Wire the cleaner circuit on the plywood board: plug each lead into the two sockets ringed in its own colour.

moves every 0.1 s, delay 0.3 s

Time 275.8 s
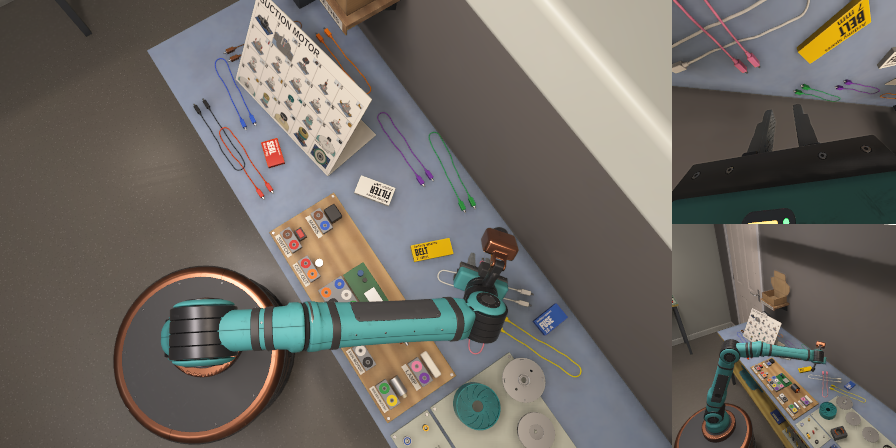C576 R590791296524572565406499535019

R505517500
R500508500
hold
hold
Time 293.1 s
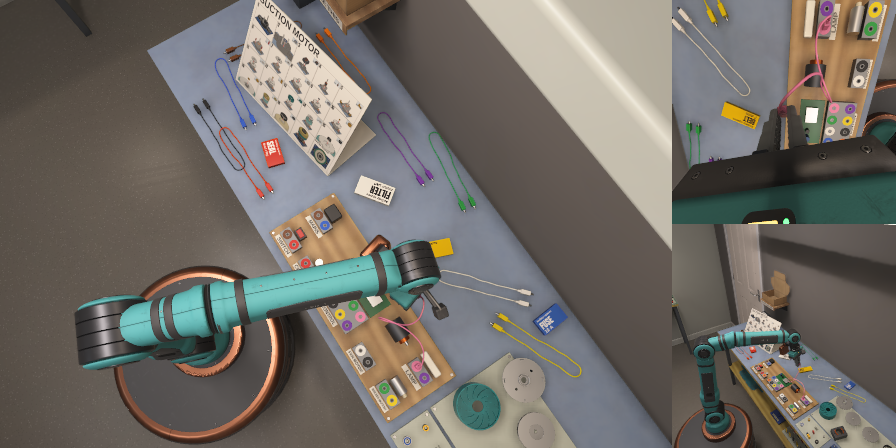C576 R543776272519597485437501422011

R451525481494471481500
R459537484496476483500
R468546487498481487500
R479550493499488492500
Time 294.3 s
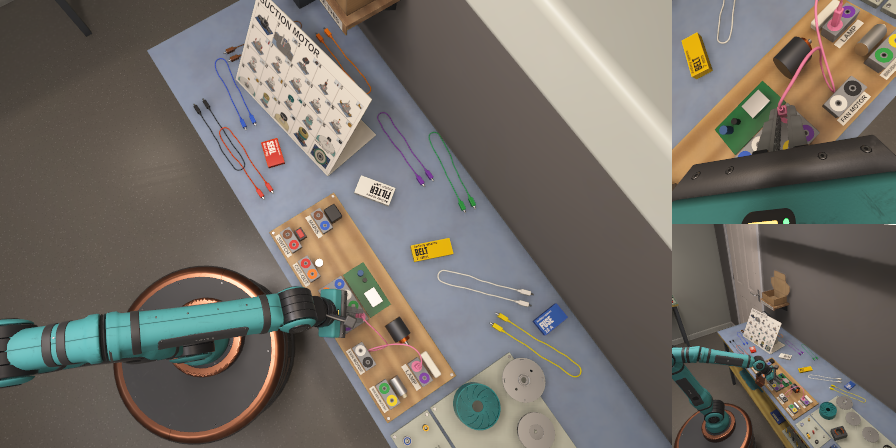C576 R514804261563577497496500400011

hold
R500499499
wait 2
R500503499
R500507499
R501510499
R500508499500500499500
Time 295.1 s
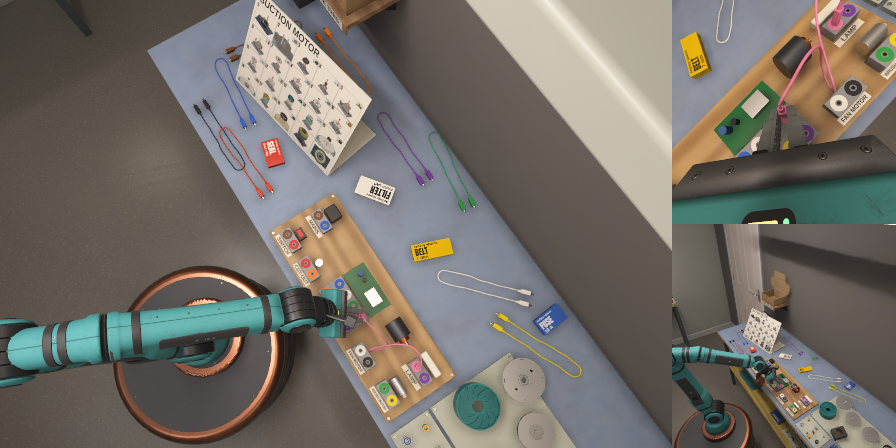C576 R514804261563578497496500400011

R500507499
R499506499
R499507499
R500508499
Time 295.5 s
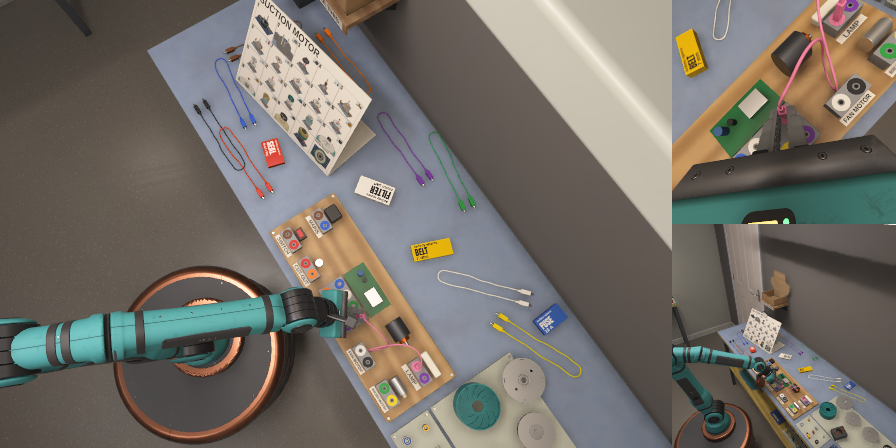C576 R515807261563578497496500400011

R500510499
R501512499
R502511499500500501500
R502510499
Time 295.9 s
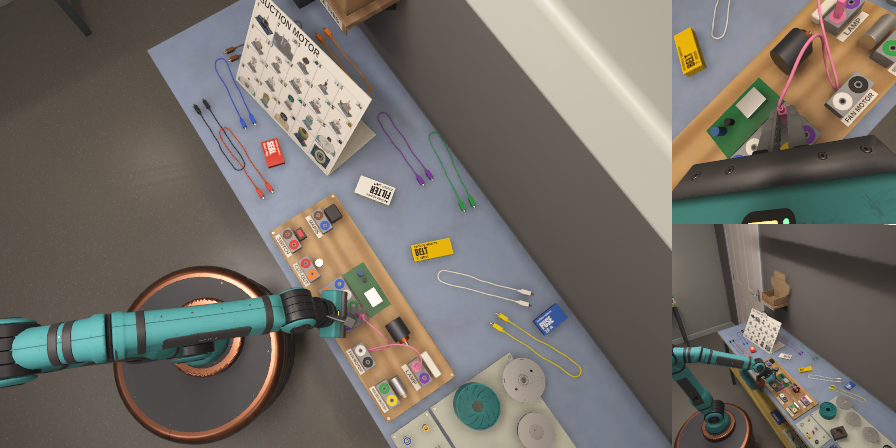C576 R514809261564577497496500400011

hold
hold
R501502499500500501500
R499498499500500500500
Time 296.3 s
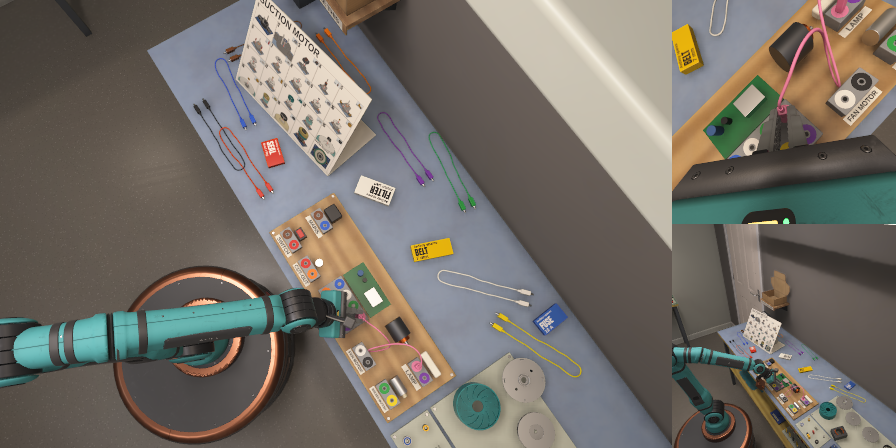C576 R514811261564576497496500400011

R499497499
hold
hold
R499499499
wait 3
R499499499500500500512
hold
hold
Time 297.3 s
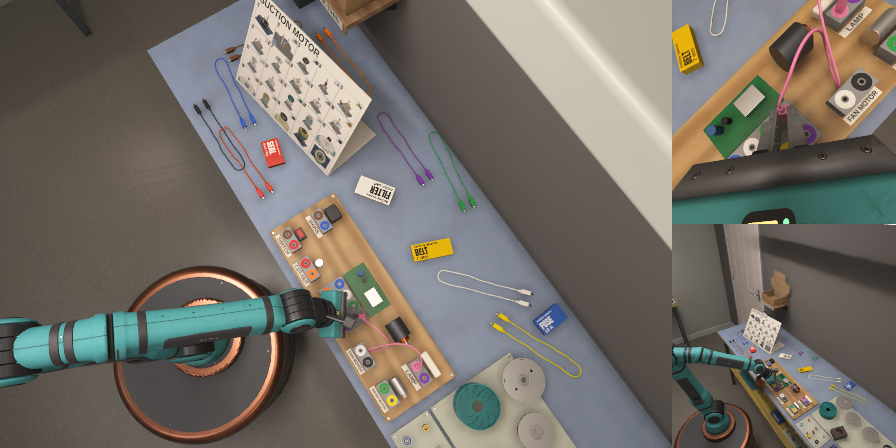C576 R514811261564576498496500400011

R496493500
R492486500500501500500
R487473500500504501500
R485462501500508503500
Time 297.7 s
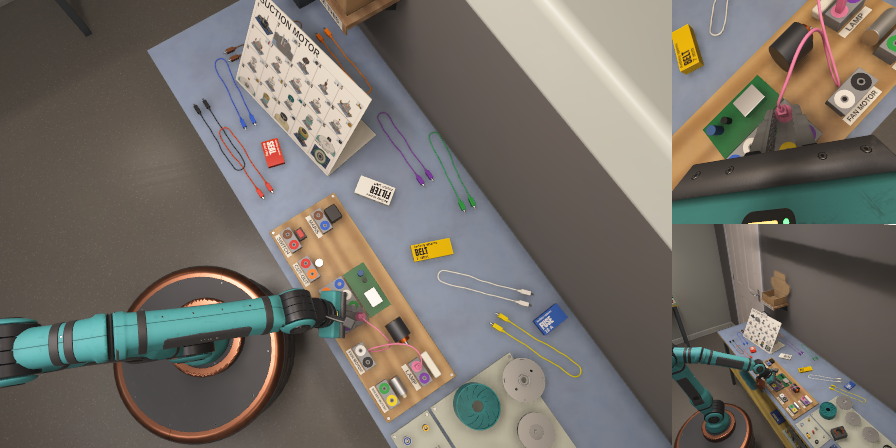C576 R514811261564577498496500400023

R491457502501516507500
R502458503502523511500
R519464503505532515500
R534471503507539517500
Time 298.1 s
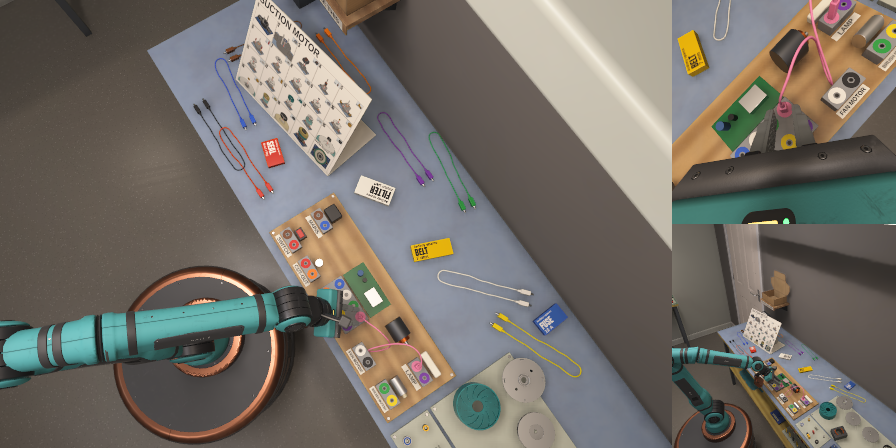C576 R511804261563577495492500400023

R545479504510544518500
R550486505512547518500
R553491505514547516500
R555495505516547514500
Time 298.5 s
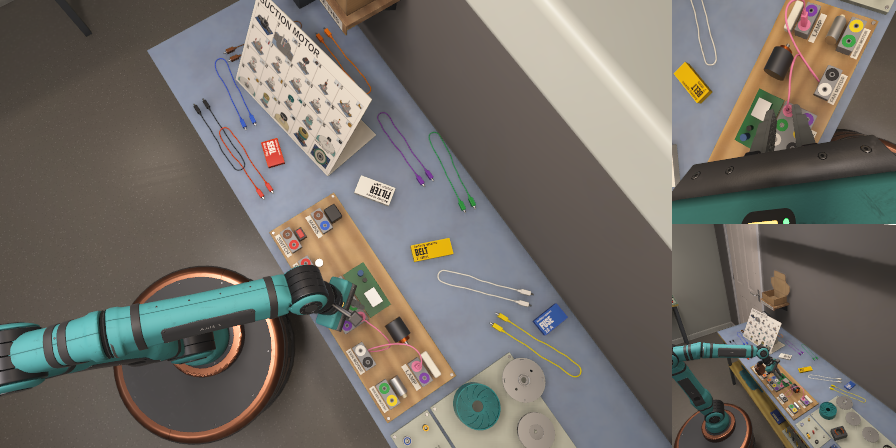C576 R514791263547586481461501408023

R557498505518547512500
R559500505520548509500
R560502505521548506500
R561503505522548502500
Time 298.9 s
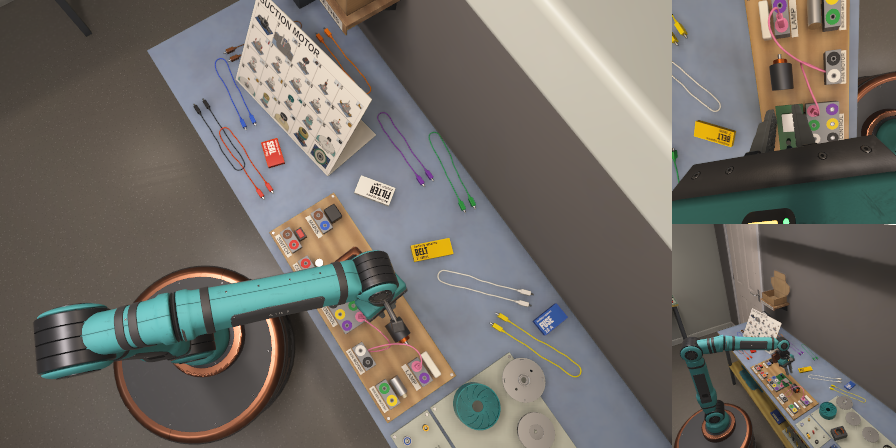C576 R532787265517596478419501442023

R561504505523548499500
R562504505523548496500
R563505505522548493500
R563505504520548490500
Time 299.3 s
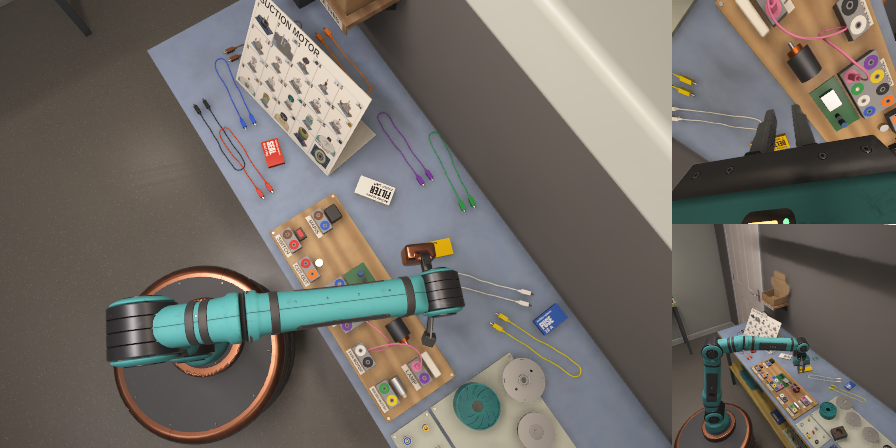C576 R552787267500600497400500495023

R564506503518548486500
R563507503517548483500
R562507503514547481500
R561508502512546480500
